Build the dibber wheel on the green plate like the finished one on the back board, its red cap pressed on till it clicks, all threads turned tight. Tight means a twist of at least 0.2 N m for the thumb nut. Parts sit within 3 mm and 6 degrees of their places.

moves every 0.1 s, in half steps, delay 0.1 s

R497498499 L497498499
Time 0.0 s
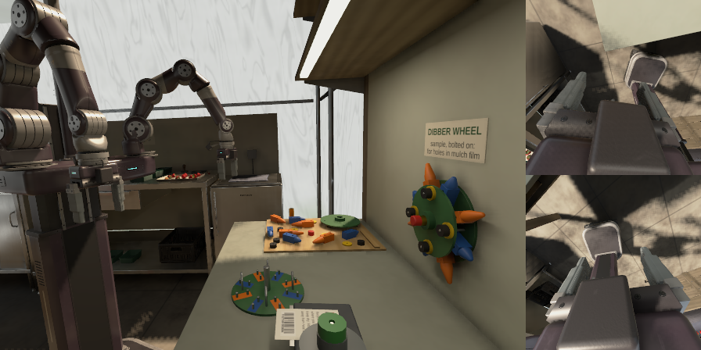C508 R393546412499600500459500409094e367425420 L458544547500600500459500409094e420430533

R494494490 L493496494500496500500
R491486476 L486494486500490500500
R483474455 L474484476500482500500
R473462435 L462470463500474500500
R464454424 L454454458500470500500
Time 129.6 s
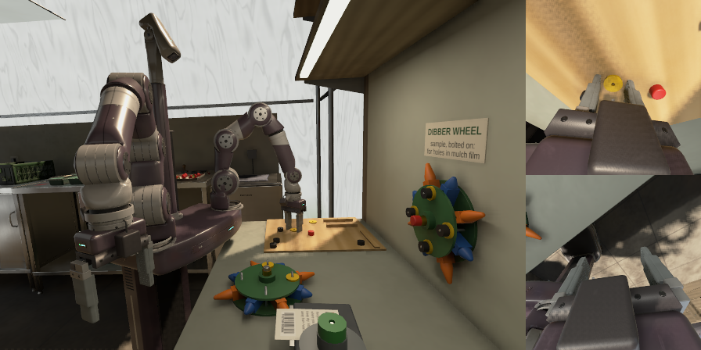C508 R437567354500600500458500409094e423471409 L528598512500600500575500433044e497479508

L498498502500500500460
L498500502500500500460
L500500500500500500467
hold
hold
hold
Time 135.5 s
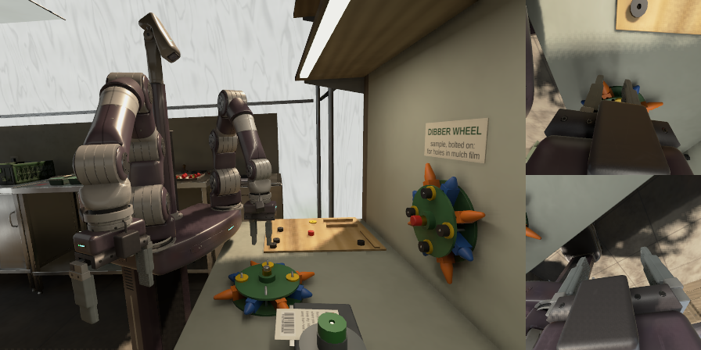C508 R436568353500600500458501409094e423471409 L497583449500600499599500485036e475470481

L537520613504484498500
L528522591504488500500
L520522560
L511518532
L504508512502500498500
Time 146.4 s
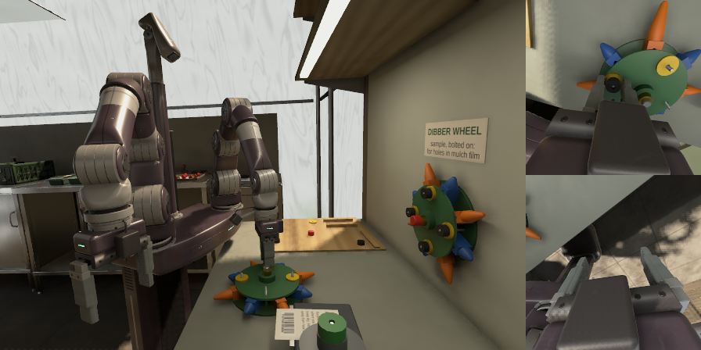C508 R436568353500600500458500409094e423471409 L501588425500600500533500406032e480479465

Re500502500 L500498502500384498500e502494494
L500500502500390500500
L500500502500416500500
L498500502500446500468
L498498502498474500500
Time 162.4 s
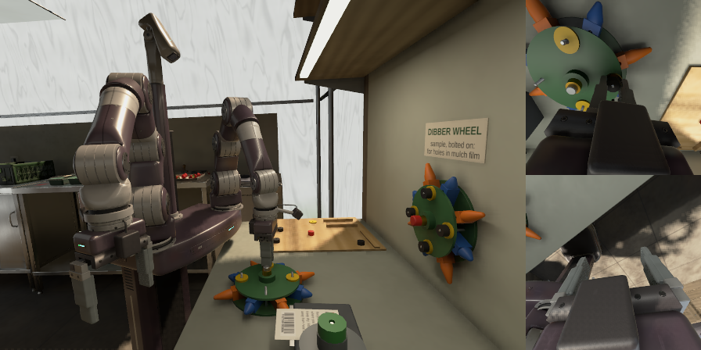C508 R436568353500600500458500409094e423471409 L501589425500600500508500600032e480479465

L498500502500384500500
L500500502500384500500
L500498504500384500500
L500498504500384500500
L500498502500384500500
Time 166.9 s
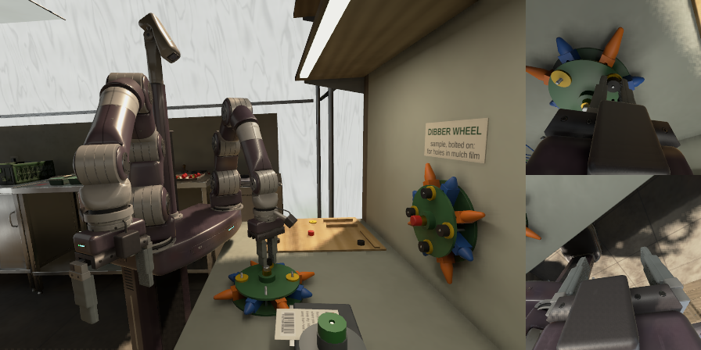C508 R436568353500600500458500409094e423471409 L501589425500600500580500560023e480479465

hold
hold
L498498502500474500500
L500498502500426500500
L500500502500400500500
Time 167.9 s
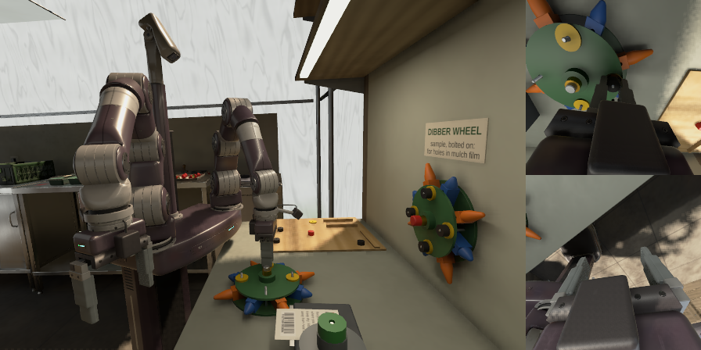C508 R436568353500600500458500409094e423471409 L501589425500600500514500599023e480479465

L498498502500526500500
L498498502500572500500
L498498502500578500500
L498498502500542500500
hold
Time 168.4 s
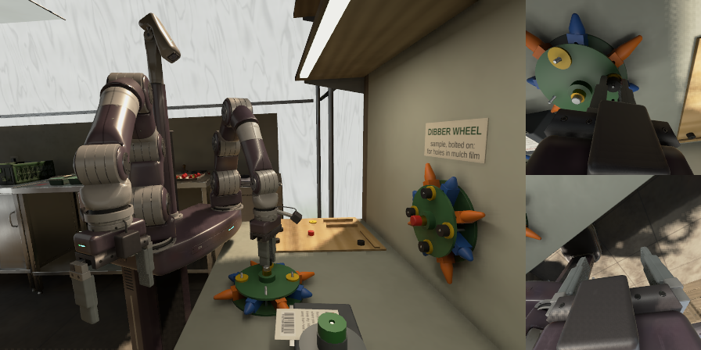C508 R437568353500600500458500409094e423471409 L501589425500600500553500585023e480479465

L500498502500504500500
hold
hold
L498498502500538500500
L498498502500568500500
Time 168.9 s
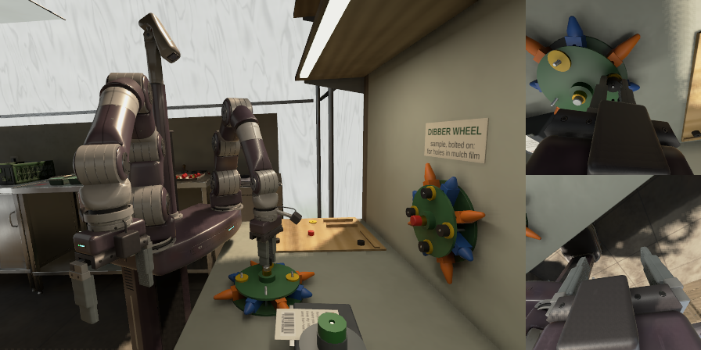C508 R436568353500600500458500409094e423471409 L501589425500600500558500582023e480479465

L500498502500550500500
L500498502500520500500
hold
hold
L500498502498502500510
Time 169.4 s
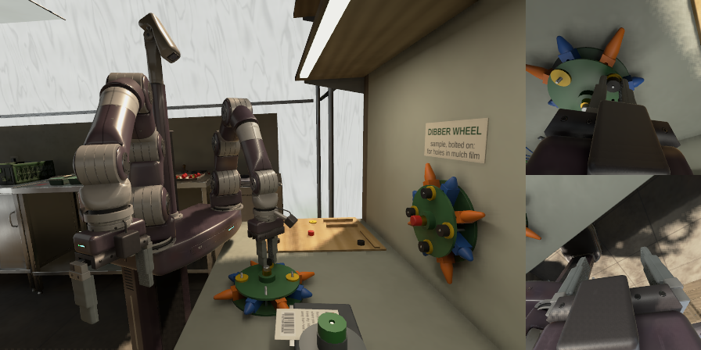C508 R436568353500600500458500409094e423471409 L501589425500600500579500561025e480479465

L500498502498502500508
L500498502500500500500
hold
L498496502
L498482502
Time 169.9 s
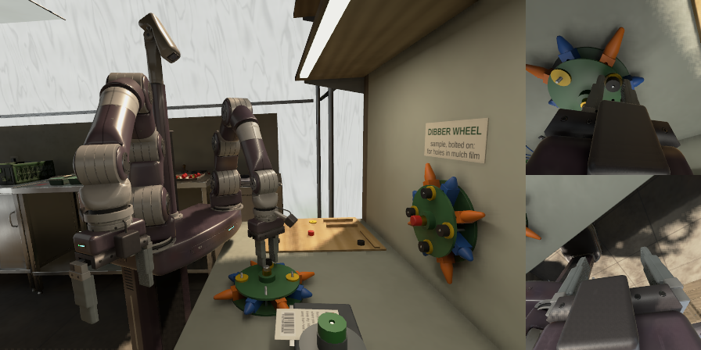C508 R436568353500600500458500409094e423471409 L501589425500600500579500561033e480479465

L502466506
L511462526500496500500
L523468551500488500511
L538476581500474500500
Re498500500 L549482605500462500500e510472560
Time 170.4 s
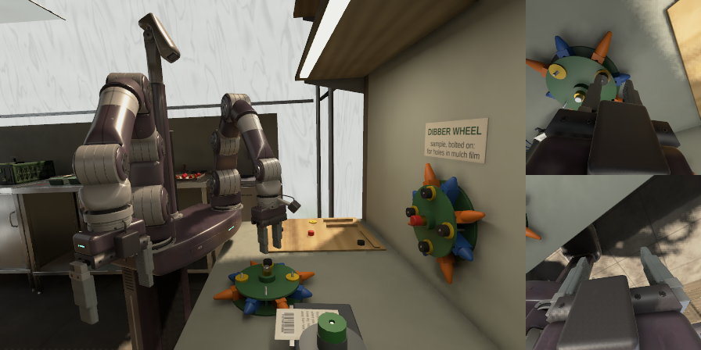C508 R436568353500600500458500409094e423471409 L504581432500600499575500566044e479475472

L553488617502452500500
L553494621502444500500
L555498621502438500500
L555500621502434498500
L555502621504432498500
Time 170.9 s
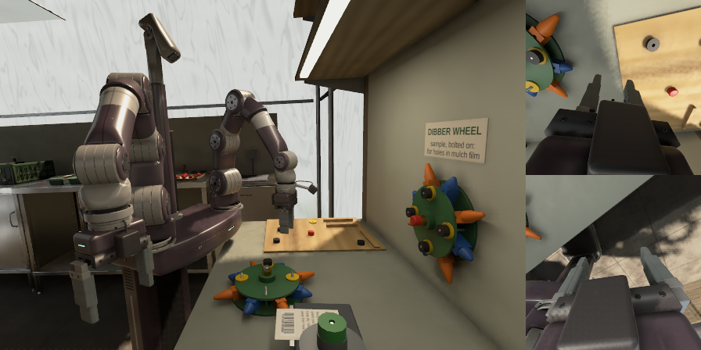C508 R436568353500600500458500409094e423471409 L519579464500600498533502594044e481469489

L555504623504430500500
L555506621504430500500
L555508621504430500500
L555508621504434498500
L555510621504438498500
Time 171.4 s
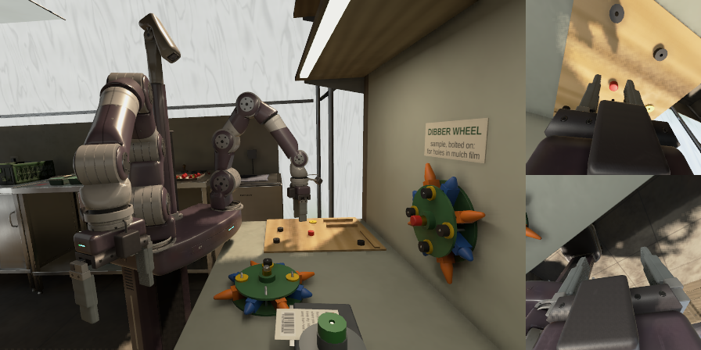C508 R436568353500600500458500409094e423471409 L532580493500600499475501597044e488470500

L555514621504442500500
L553518619504448500500
L551522613502458498500
L547526601502468498500
L532528571504482500500
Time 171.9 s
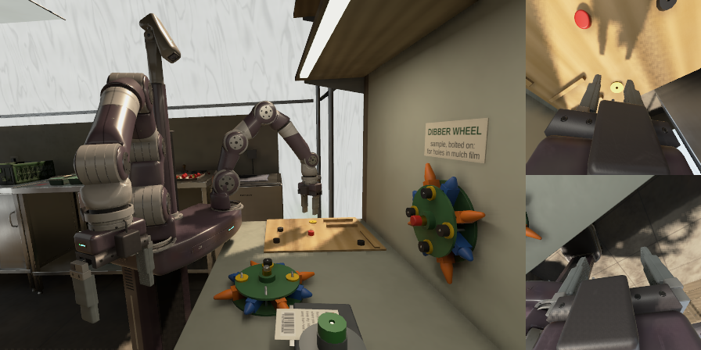C508 R437567354500600500458500409094e423471409 L548585528500600499429501570044e501477514

L517526542
L506514518
hold
hold
L500498500
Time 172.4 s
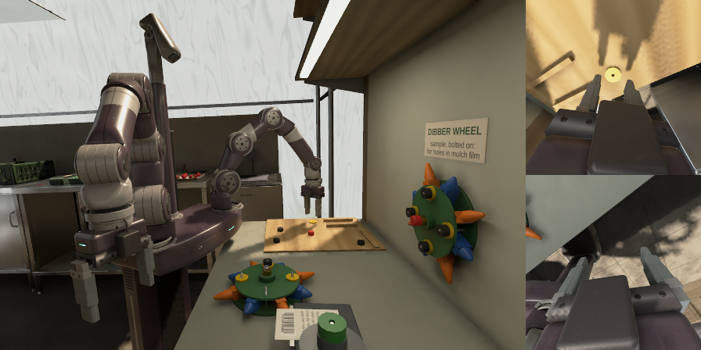C508 R437567354500600500458500409094e423471409 L552589536500600500426500567044e507482520

hold
L500506500
L500520500
L500528500
L498532500
L498528500500498498500
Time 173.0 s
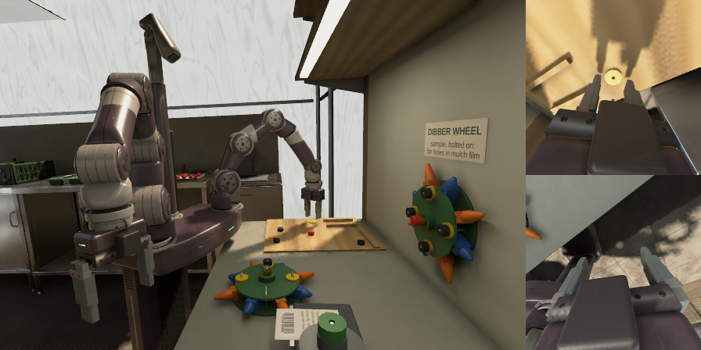C508 R437567354500600500458500409094e423471409 L552593536500600500426499567044e509484520

L498518500
L498510500
hold
hold
L498498500500500500460
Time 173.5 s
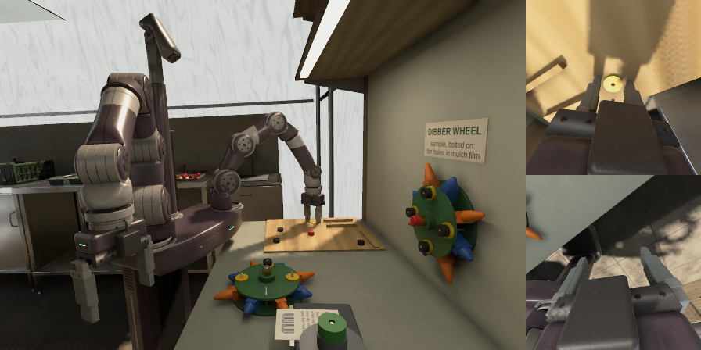C508 R437567354500600500458500409094e423471409 L552598536500600500425500566044e511487521

L498498500500500500460
L500498500500500500468
hold
hold
hold
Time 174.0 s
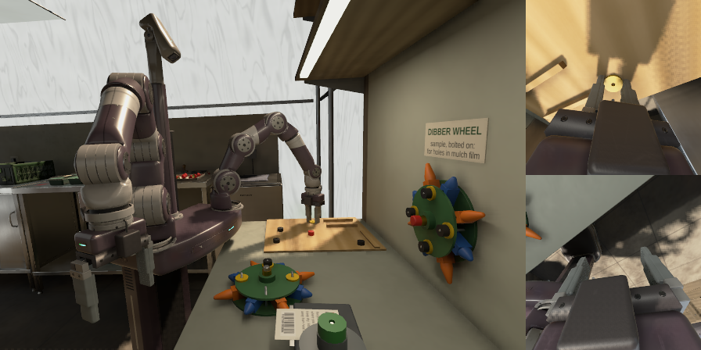C508 R437567354500600500458500409094e423471409 L552598536500600500425500566032e511487521

hold
L498498498
L496498498
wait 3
L500482498
L498466492
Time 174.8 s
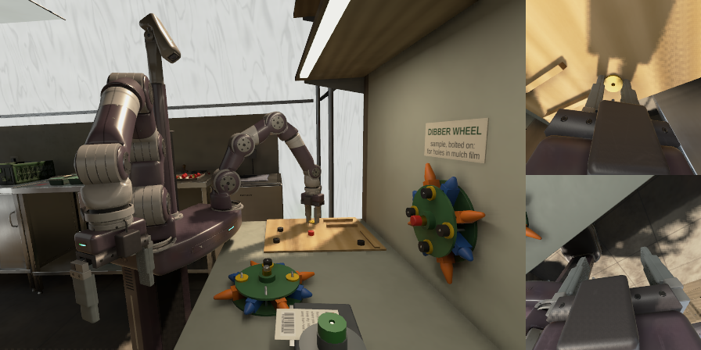C508 R437567354500600500458500409094e423471409 L552598535500600500425500566032e511486521

L487458470
L477454445
L468456417
L461462397
L457468389
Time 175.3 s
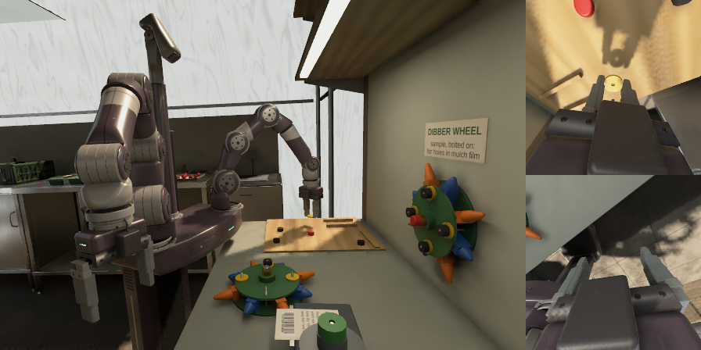C508 R437567354500600500458500409094e423471409 L549588527501600501425500566032e503478513

L457474387
L457480387
L457484387
L457486387
L457486385
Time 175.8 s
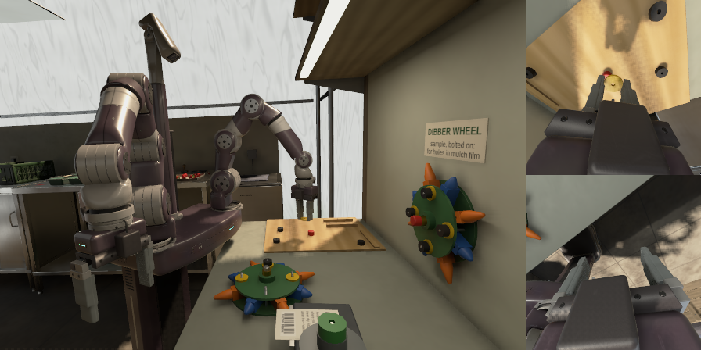C508 R436567354500600500458500409094e423471409 L537581493501600501425500566032e491471499

L457488385
L457490385
L455494385
L455496385
L457496385
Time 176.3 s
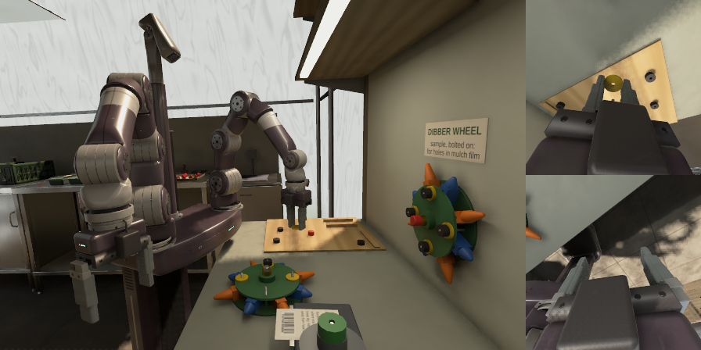C508 R436568353500600500458500409094e423471409 L525578462501600501425500566032e485471488

L457496385
L457498385
L457500385
L457502385
L457502385498502500500
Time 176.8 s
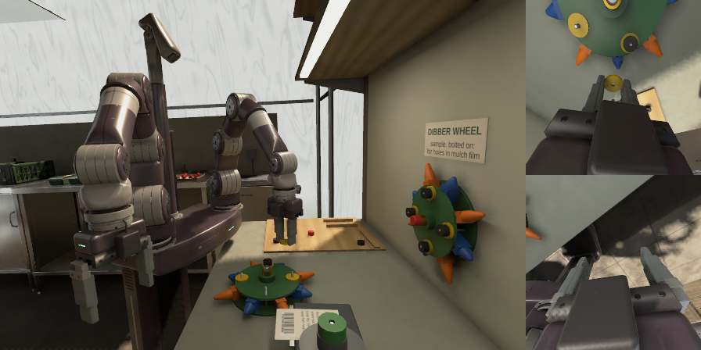C508 R436568353500600500458500409094e423471409 L514577430501600501425500566032e483475472

L457506385
L457510389
L461516401
L468520417
L479524445
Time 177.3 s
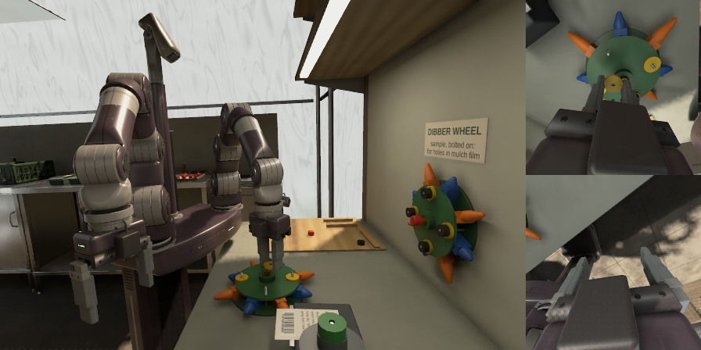C508 R436568353500600500458500409094e423471409 L502579400501600501425500567032e480486453

L489524472
L496514492
L498504500
hold
hold
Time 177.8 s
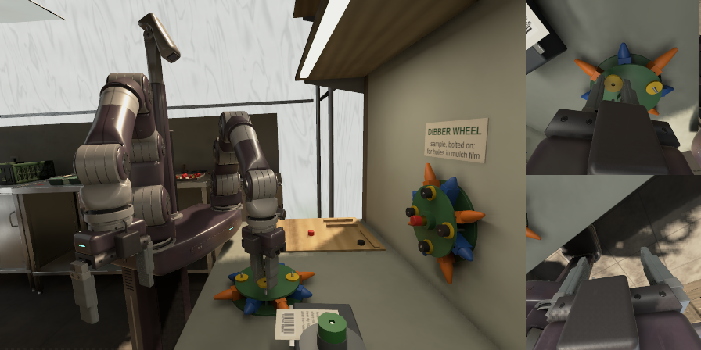C508 R436568353500600500458500409094e423471409 L499584391501600500425500567032e479491447

hold
hold
L502500504
hold
L500498504
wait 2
L500502504
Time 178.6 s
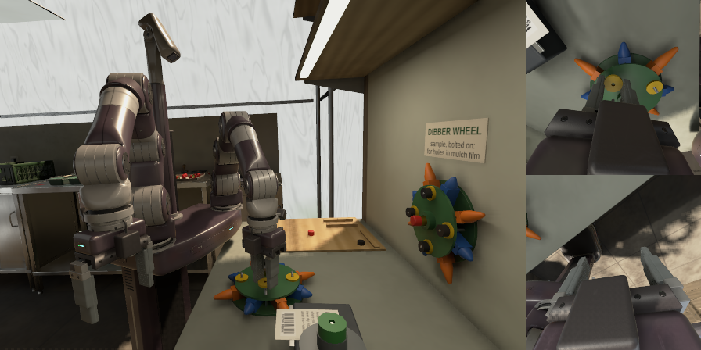C508 R436568353500600500458500409094e423471409 L500584392501600500425500567032e479491447

L500506504
L500510504
L500512502
L500518502
L500524502
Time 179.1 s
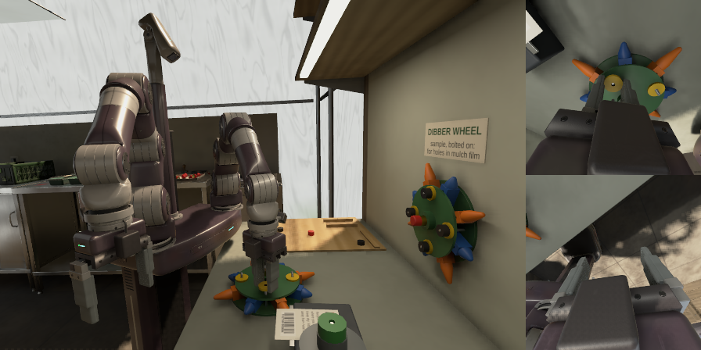C508 R436568353500600500458500409094e423471409 L500587392501600500425500567032e480492447

L500520502
L498510502
L498502502
hold
L500500502
hold
L500500502500500500510
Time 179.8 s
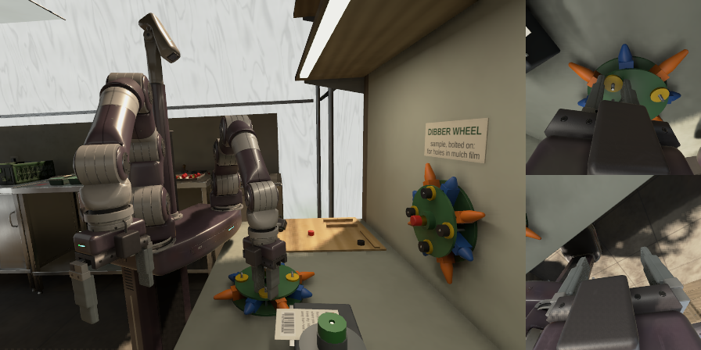C508 R436568353500600500458500409094e423471409 L500591392501600500425500567032e480494446

L500500502500500500509
hold
hold
L500498502
L500482504
L500464508500498500500
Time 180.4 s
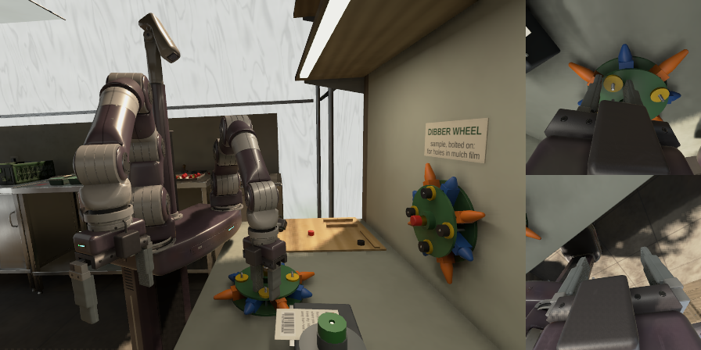C508 R436568353500600500458500409094e423471409 L500591392501600500425500567041e480494446

L503448530500492500500
L505440558500484500494
L508454590500470500500
L511474616500456500500
L511488626500444500500
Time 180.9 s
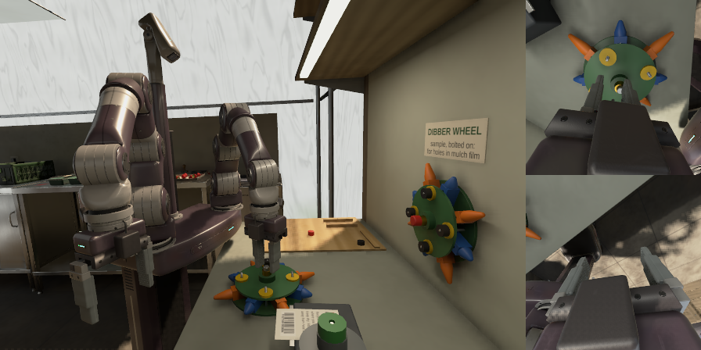C508 R436568353500600500458500409094e423471409 L501579404501600500417501556035e479483457

L511496630502436500500
L513502632502432502500
L513504632502428502500
L513506632502428500500
L513510632504430500500e492478562
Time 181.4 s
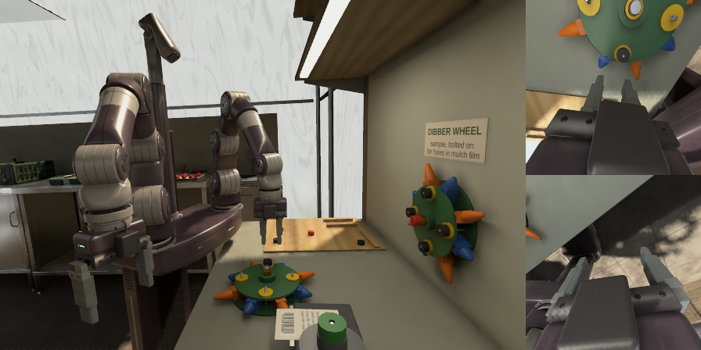C508 R436568353500600501458501409094e423471409 L505578439500600499400500499035e477471479

L511514632504434500500e493484554
L511520628502440500500e495492548
L511526618502452500500e503500538
L511532608504464500500e513504526
L508532574504480498500e520508511
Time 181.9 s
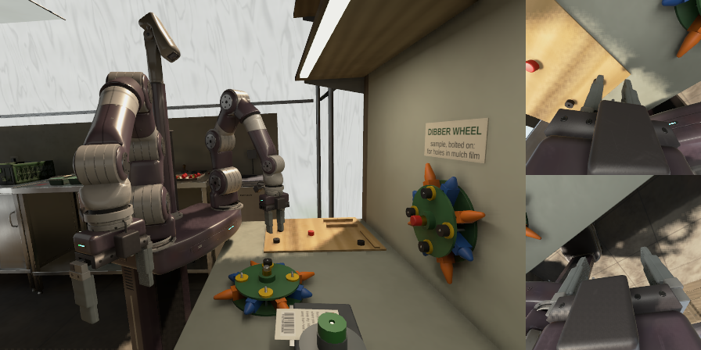C508 R436568353500600500458500409094e423470409 L508583473500600499416499445035e476468494

L503530542e524510501
L502516518e516508498
L500504506e504504498
Le500502498
hold
